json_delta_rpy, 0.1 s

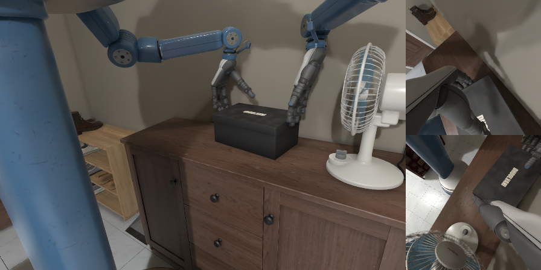R 617 -405 218, -26 -72 -65, -11 69 -72, 42, tips 79 147 105, 38 204 137, 6 217 146, -25 206 139, -57 175 120. L 679 -21 172, -1 -48 -88, -6 -88 48, 136, tips 21 16 175, 30 -145 178, 6 -150 178, -18 -150 173, -40 -147 146. Camera -242 -543 437, 72 58 -37, 60 -80 -8

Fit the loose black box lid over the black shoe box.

{"right": {"position": {"x": 0.5, "y": 0.1, "z": -4.4}, "grip": 0.34}, "left": {"position": {"x": 0.4, "y": -0.4, "z": -4.6}, "rotation": {"roll": 0.0, "pitch": 0.2, "yaw": 0.1}, "grip": 0.93, "index": {"index_x": 0.0, "index_y": 1.2, "index_z": 0.3}, "ring": {"ring_x": 0.0, "ring_y": -1.7, "ring_z": -0.1}}}
